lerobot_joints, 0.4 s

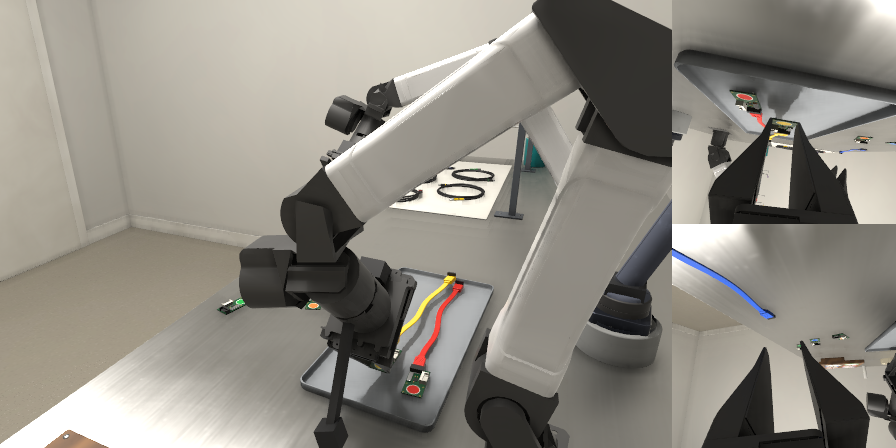R joints 14 33 76 48 51 -67, 516 -108 879, 14 68 -72, -99 6 -13, 33. L joints -12 -14 141 62 46 -102, 237 247 836, 4 -71 -71, 100 6 0, 24. Camera 18 665 1193, 51 -78 -35, -84 -54 -2
{"right_j1.pos": 14.1, "right_j2.pos": 33.4, "right_j3.pos": 76.1, "right_j4.pos": 48.1, "right_j5.pos": 51.2, "right_j6.pos": -67.2, "right_grip.pos": 44, "left_j1.pos": -11.8, "left_j2.pos": -14.0, "left_j3.pos": 141.2, "left_j4.pos": 61.6, "left_j5.pos": 45.6, "left_j6.pos": -101.9, "left_grip.pos": 32}

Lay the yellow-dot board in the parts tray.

{"right_j1.pos": 16.6, "right_j2.pos": 47.7, "right_j3.pos": 54.9, "right_j4.pos": 54.8, "right_j5.pos": 49.5, "right_j6.pos": -61.7, "right_grip.pos": 44, "left_j1.pos": -13.2, "left_j2.pos": -10.9, "left_j3.pos": 143.9, "left_j4.pos": 57.1, "left_j5.pos": 45.6, "left_j6.pos": -103.8, "left_grip.pos": 18}
